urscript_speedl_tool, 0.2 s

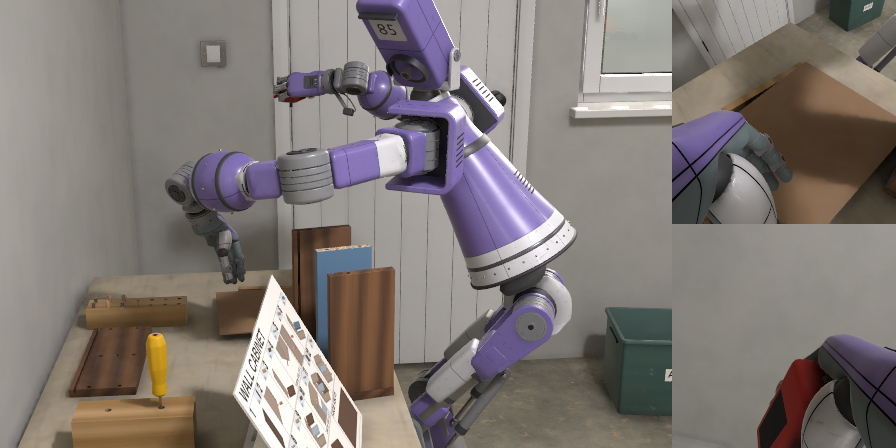R -129 400 2483, -42 34 84, -91 -16 -39, 33, tips -2 22 121, 24 65 124, 6 74 126, -14 67 122. L -215 660 1786, 23 90 -36, -21 -32 -92, 40, tips 15 -19 124, 21 -74 125, 4 -75 125, -12 -74 122. Base. Camera 791, 0 29 96, 100 1 0

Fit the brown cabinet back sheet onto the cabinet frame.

speedl(in_tool([0.000, 0.000, 0.000, 0.00, 0.00, 0.00]), a=5) # right
rq_move(207) # right
set_thumb([0.000, 0.000, 0.000]) # right
set_index([0.000, 0.000, 0.000]) # right
set_middle([0.000, 0.000, 0.000]) # right
set_ring([0.000, 0.000, 0.000]) # right
speedl(in_tool([0.028, 0.096, 0.149, 0.07, 0.33, 0.10]), a=5) # left
rq_move(148) # left
set_thumb([0.000, 0.000, 0.000]) # left
set_index([0.000, 0.000, 0.000]) # left
set_middle([0.000, 0.000, 0.000]) # left
set_ring([0.000, 0.000, 0.000]) # left
set_base([0.000, 0.000, 0.00])
